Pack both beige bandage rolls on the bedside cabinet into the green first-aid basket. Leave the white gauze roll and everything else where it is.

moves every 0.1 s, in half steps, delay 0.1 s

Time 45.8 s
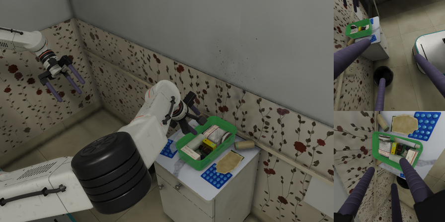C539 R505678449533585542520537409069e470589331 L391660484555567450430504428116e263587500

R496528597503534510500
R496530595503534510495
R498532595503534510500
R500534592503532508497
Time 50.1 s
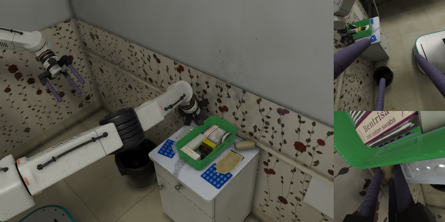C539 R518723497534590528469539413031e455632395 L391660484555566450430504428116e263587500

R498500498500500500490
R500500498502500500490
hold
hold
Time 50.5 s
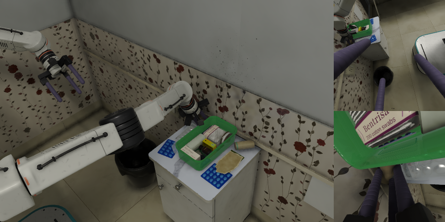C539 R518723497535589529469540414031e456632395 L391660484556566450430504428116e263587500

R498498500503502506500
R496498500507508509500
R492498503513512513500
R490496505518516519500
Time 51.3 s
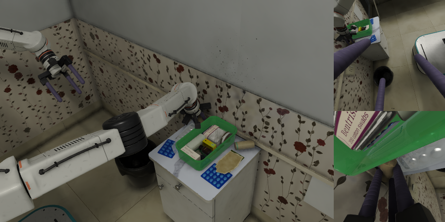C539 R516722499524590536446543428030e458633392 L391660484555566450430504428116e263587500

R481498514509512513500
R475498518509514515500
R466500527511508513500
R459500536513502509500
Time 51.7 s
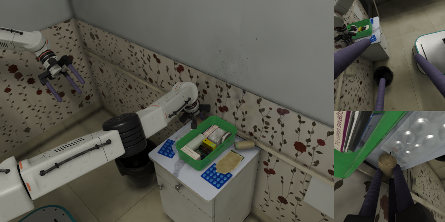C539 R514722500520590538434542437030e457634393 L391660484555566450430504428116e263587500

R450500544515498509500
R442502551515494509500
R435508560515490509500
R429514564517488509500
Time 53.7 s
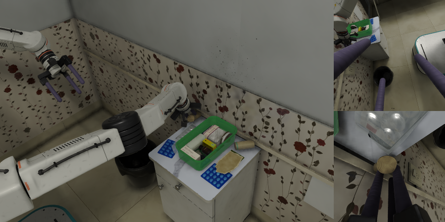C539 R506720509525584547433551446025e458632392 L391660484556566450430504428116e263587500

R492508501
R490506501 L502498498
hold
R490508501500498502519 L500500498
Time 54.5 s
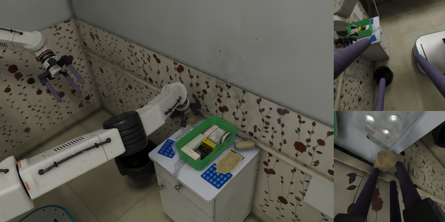C539 R506720508524585546428548450047e458632392 L390660484556566450430504428116e263587500

R502508496501524516500
R503508494501524516500
R501508494501520514500
R497508494501516510500
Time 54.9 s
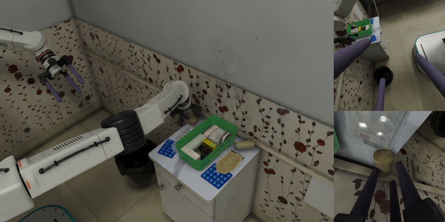C539 R508721508524587543417541463047e456633394 L391660484556566450430504428116e263587500

R496506494501508506500
hold
R496508494500502504500
hold
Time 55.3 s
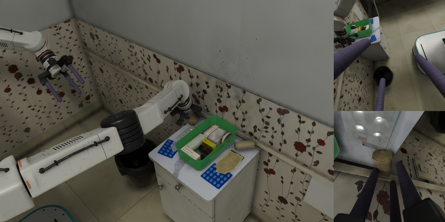C539 R508721508524587543414539467047e456633395 L391660484555566450430504428116e263587500

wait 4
R495508492498500502511
R499512486500502502500
R500516482502504502500
R497520484
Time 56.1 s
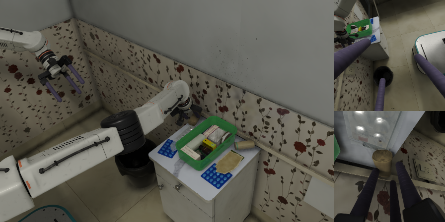C539 R509721507524587543414540468049e457633394 L390660485556566450430504428116e263587500

R494516495
R490518501
R490518503
R494510503500500500500
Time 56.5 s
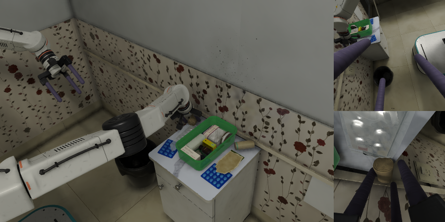C539 R508725506524587543413539470058e457635393 L391660484555566450430504428116e263587500

hold
R496500498500500500460
R496500498500500500460
R496500498500500502460
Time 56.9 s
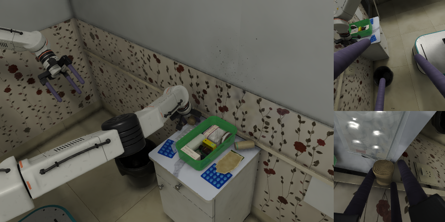C539 R508726506525587543413540470055e456636394 L391660484555566450430504428116e263587500

R494504499500500502490
R494504499500498502490
R494504499500498500490
R494504499500500500490
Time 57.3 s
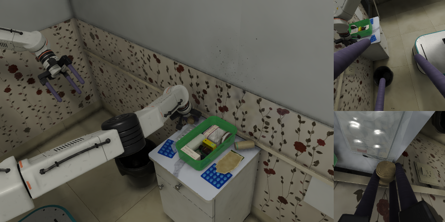C539 R508725506525587543413540470039e456636394 L390660484556566450430504428116e263587500

hold
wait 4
R492504501
R488504505
R485504507
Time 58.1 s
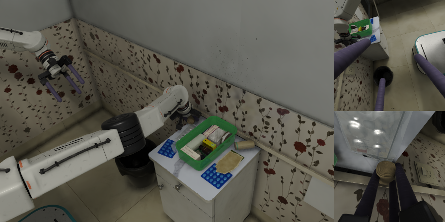C539 R508725507526587543413540470038e456635394 L391660484555566450430504428116e263587500

R483504508
R483502510 L500498498
R481502512
R477502514 L500498498
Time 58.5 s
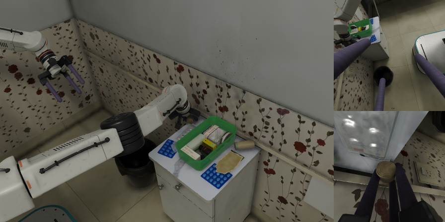C539 R507725508526587542413540471038e455636396 L391660484555566450430504428116e263587500

R477502514
R477502514
R473502518
R474502520
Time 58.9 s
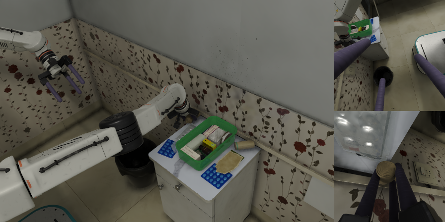C539 R506726509527587541413540472037e453636397 L391660484555567450430504428116e263587500

R472500521
R470498523
R498498498500500500500
hold
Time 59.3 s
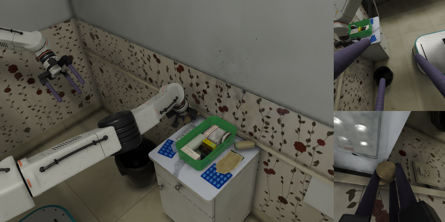C539 R505726509527587541413540472037e452636398 L391660484555567450430504428116e263587500

R494498503502496500490
R492500505
hold
L500498498
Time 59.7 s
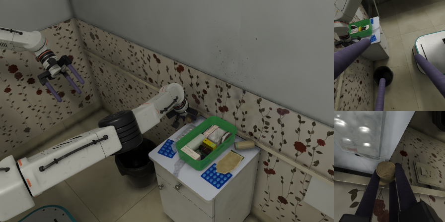C539 R506726508528587540413541473036e454635397 L391660484556566450430504428116e263587500

hold
R491498507
R487498511
R483498513
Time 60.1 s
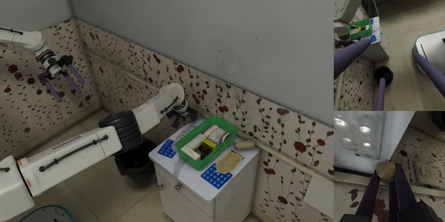C539 R506726509528587540413541473036e453635397 L391660484555566450430504428116e263587500

R481498516
R479498518
R477496518502496502500 L500500498
R476496520
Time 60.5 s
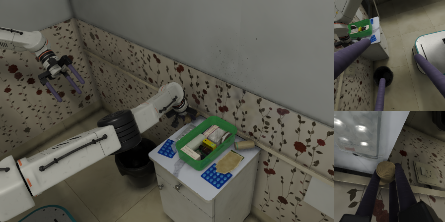C539 R505726509529587539412541474036e452636398 L391660484555567450430504428116e263587500

R472496524 L498498500
R470496525
R468494527
R466494529
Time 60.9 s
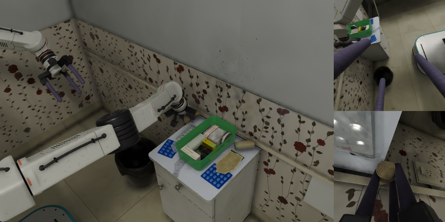C539 R504726510529588539412540475036e451636400 L391660484555567450430504428116e263587500

R464494529
R466494529
hold
hold
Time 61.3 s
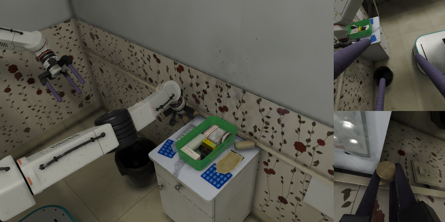C539 R503726512529588538412540475036e449637401 L391660484555567450430504428116e263587500

hold
R470492527 L500500498
R463494533
R457496538
R457498538
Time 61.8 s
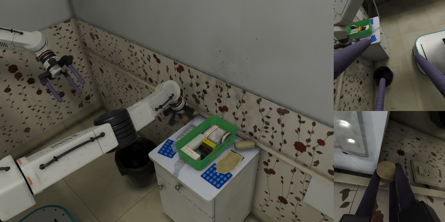C539 R502726512529588538412540475036e448637402 L391660484555567450430504428116e263587500

R463504531
R462512529
R462518527 L498498500
R472520521
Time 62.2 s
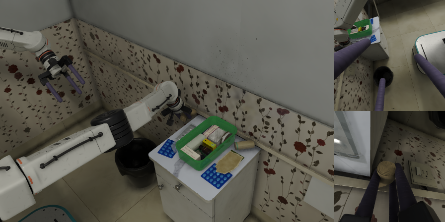C539 R499729515529588539412540475036e445640405 L391660484555567450430504428116e263586500

R473522514
R471522513 L500498498
R471516511
hold
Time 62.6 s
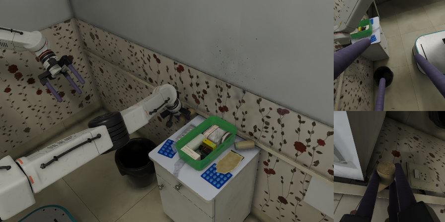C539 R499733517530587540413542475036e441644407 L391660484555567450430504428116e263586500

hold
hold
hold
R497498494
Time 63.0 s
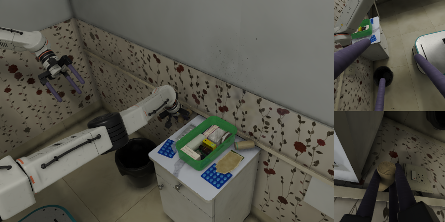C539 R495734519527587541413540473035e440645408 L391660484556566450430504428116e263586500

R503494492
R499494488
R488494483
R480496478
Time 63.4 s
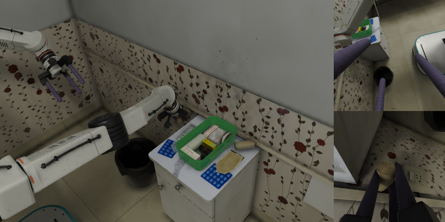C539 R495734518527587541413540472035e442644406 L391660484555566450430504429116e264586500

R476482476
R476454474498500500500
R480426474496500500500
R488406481494500503500
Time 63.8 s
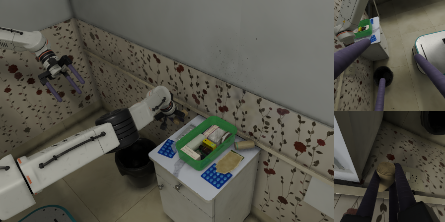C539 R490728512528587541413541472035e454629398 L391660484555566450430504428116e263586500

R499394484494500503500
R506392477494500501500
R513402461494500501500
R525424436494500501500e528440451
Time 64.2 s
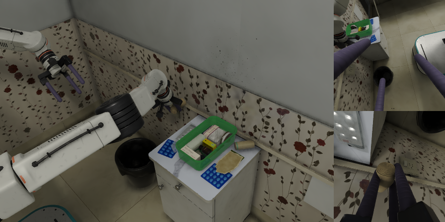C539 R490708509528588538413540471035e457617393 L391660484555566450430504428116e263586500

R537448415494502501500e533448437
R542472404494502501500e534464429
R546488400494500501500e534478425
R547496398494500501500e532484423
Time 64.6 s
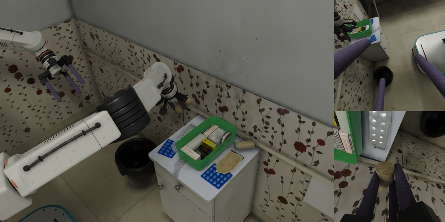C539 R497697492528590534413539470035e464605379 L391660484556566450430504428116e263587500

R545496398494500503500e528488423
R545498398494500501500
R546500400496502500500
R544510406496502500500 L500498498
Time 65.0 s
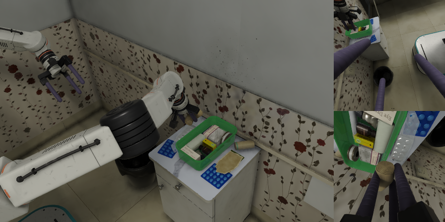C539 R507696470528591531413537469035e471601361 L391660484555566450430504428116e263586500

R535526419496500500500
R525548444496500500500
R515558467
R505554484
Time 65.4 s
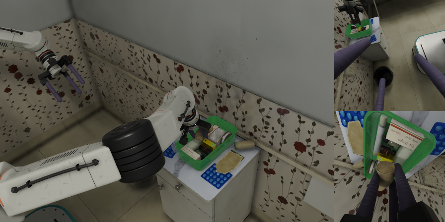C539 R515702453528592529412536468035e474603348 L391660484555566450430504428116e263586500

R501538494
R500518498
hold
R498498498
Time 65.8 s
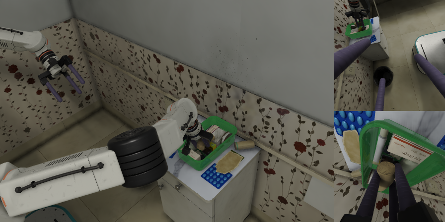C539 R516712451528592528412536468035e475607348 L391660484555567450430504428116e263586500

hold
hold
hold
R498498500
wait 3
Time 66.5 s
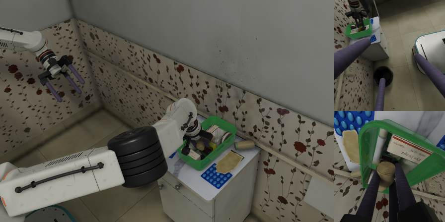C539 R515712451528592528412536468035e475608349 L391660484555566450430504428116e263586500

R498502498
R498506498
R500508498
R500508500
R498508500
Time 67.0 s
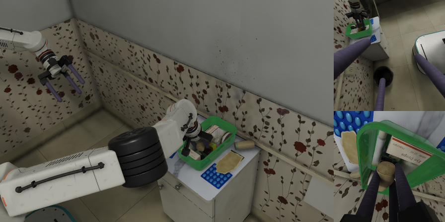C539 R515713451528592528412536468035e475608349 L391660484555566450430504428116e263586500

R498508500
R500508498
R500510498
R500510498
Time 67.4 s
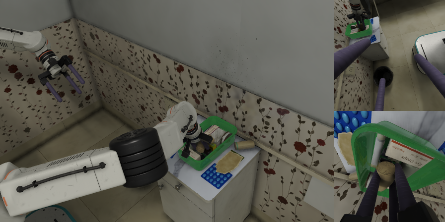C539 R515716451528592528412536468035e475610350 L391660484555566450430504428116e263586500

R500508498
R500508498
R498508498
R498508500
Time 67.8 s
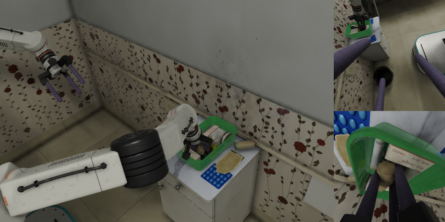C539 R515718451528592528412536468035e475611350 L391660484555566450430504428116e263586500

R500510498500500500520
R500508498
hold
R500496500
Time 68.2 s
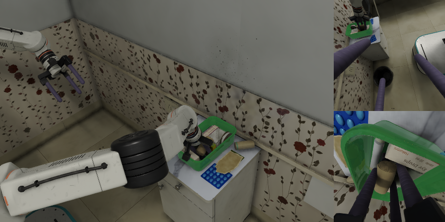C539 R515720451528592528412536469055e475612351 L391660484555566450430504428116e263586500

hold
hold
hold
hold
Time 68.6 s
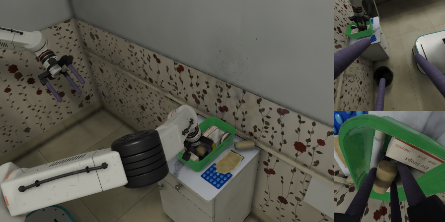C539 R515719451528592528412536468055e475612351 L391660484555566450430504428116e263586500

R500498498
R500494498
R496480494
R491458493
R491430489
R491408487
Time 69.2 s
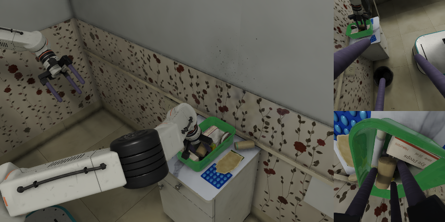C539 R514713450528592528412536468055e475607347 L391660484555566450430504428116e263586500

R505400488500498498500
R523402490497496494500
R556418495493494491500
R582436501493492489500
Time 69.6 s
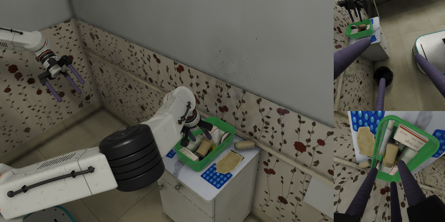C539 R516694448530591529414538467055e474599342 L391660484555566450430504428116e263586500

R597452506493490487500
R601458505491490487497
R597460508491490487500
R591462506493492485500
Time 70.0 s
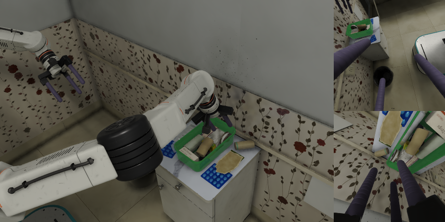C539 R537683449536590525420543458055e473598348 L391660484555567450430504428116e263586500

R571472504495494488500
R546480502497496492500
R524490500
R508494499
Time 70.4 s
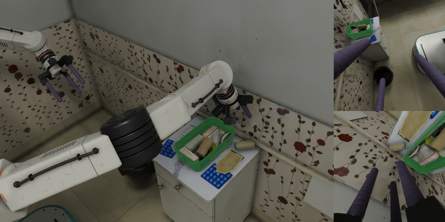C539 R552677451541588523426547452052e472601356 L391660484555567450430504428116e263586500

R500498500500500498500
hold
hold
R498506498e499508506 L498506498e506508501
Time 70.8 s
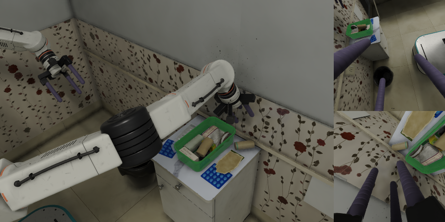C539 R554677451542588523426548452052e472601356 L391660484555566450430504428116e263586500

R498518498e499522506 L498520498e506520501
R498534498e501540506 L500534498e506534503
R500544498e501548506 L500544498e506542503
R500550498e501550506 L500548500e506544503
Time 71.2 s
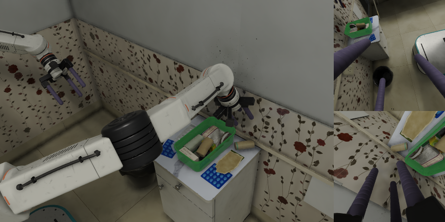C539 R553681451542588523427548452052e472605356 L391665484555567450430504428116e263591500

R498546498e501548506 L498546498e506544503
R498540498e500546504 L498540498e504540502
R498536498e500544504 L498536498e504540502
R498536498e501542506 L500534498e504538502
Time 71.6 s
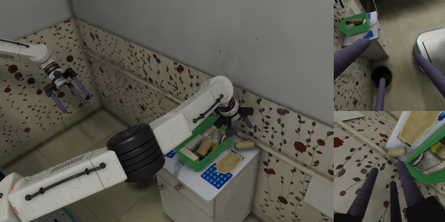C539 R554692451542588523427548452052e472615356 L391675484555566450430504428116e264600500

R500536498e501542506 L500538498e506538501
R500536498e501544506 L498538500e506538501
R498536500e501544506 L498536500e504540502
R498534500e501542506 L500532498e504538502
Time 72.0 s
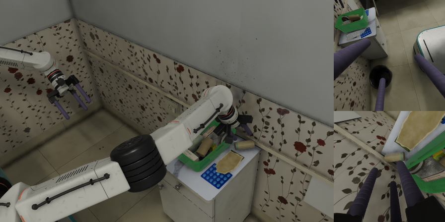C539 R554701451542588523427548452052e472623356 L391684484555567450430504428116e264609500

R498526498e498538504 L500526498e504534500
R500512498e498526504 L498514498e502524498
hold
hold
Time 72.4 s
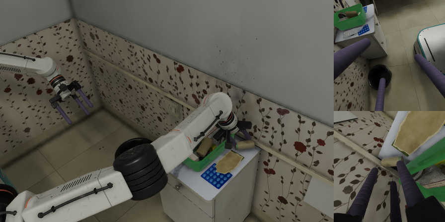C539 R554707451542588523427548452052e472630356 L391690484556566450430504428116e263616499

hold
hold
R500502500
R506516501
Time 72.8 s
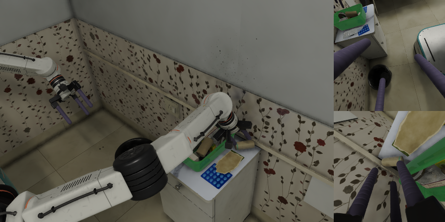C539 R554706451542588523427548452052e472630356 L391690484555566450430504428116e263616500

R514532505
R523548510
R529554512
R525546510500498498500
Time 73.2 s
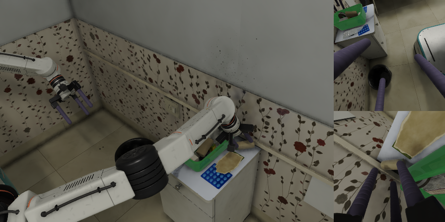C539 R558715453542588523426547452052e472639363 L391690484555567450430504428116e263616500

R516532505496498496500
R510516501487494493500
R508510497479492490497
R506504496473490488500
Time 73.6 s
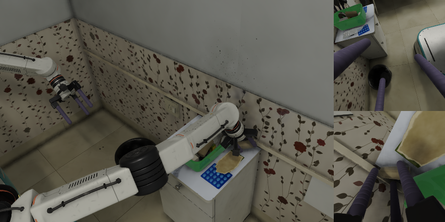C539 R562722454544588518430546446052e470644371 L391690484555567450430504428116e263616500

R506502496471490490500
R504500496477492492500
R502502496486494495460
R502502496492498497460 L500498498
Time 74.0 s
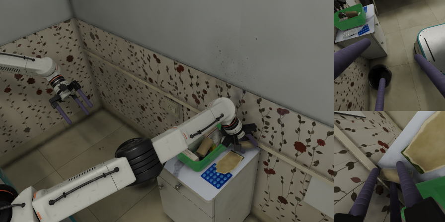C539 R563723453548587506436540434050e467646378 L391690484555566450430504428116e263616500

R502504496498500498490
R501504494500500500490
R501504494500502500490
R501504494500502500490
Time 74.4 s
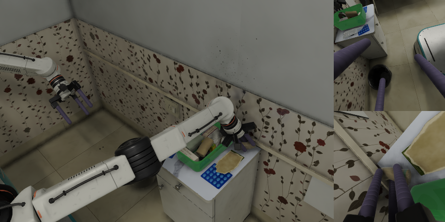C539 R563723454549587505438539432028e466647380 L391690484555566450430504428116e263616500

R501504494500500500490
R501504494500500500490
R501504494500502500490
R501504494500502500490
